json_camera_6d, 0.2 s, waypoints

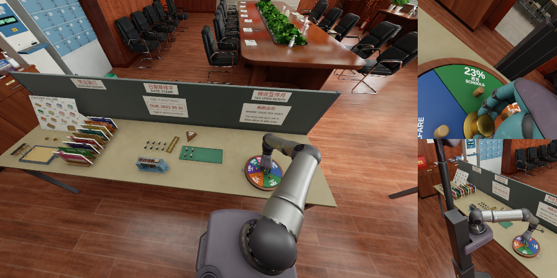R 397 219 987, 1 63 78, -8 77 -63, 23, tips 16 27 124, 24 65 125, 6 64 125, -10 43 56, -22 41 51. Base. Head 8 51. Camera 1755, 0 -63 -78
{"arm": {"position": [0.397, 0.219, 0.987], "rotation": [0.997, 0.058, -0.060, -0.083, 0.774, -0.628], "gripper": 0.023, "thumb": [0.016, 0.027, 0.124], "index": [0.024, 0.065, 0.125], "middle": [0.006, 0.064, 0.125], "ring": [-0.010, 0.043, 0.056], "little": [-0.022, 0.041, 0.051]}, "base": [0.000, 0.000, 0.000], "head": [0.139, 0.890]}

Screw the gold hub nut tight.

{"arm": {"position": [0.399, 0.216, 0.986], "rotation": [0.929, 0.285, -0.235, -0.369, 0.726, -0.581], "gripper": 0.008, "thumb": [0.021, 0.060, 0.110], "index": [0.021, 0.049, 0.120], "middle": [0.006, 0.049, 0.118], "ring": [-0.010, 0.043, 0.056], "little": [-0.021, 0.041, 0.051]}, "base": [0.000, 0.000, 0.000], "head": [0.137, 0.890]}
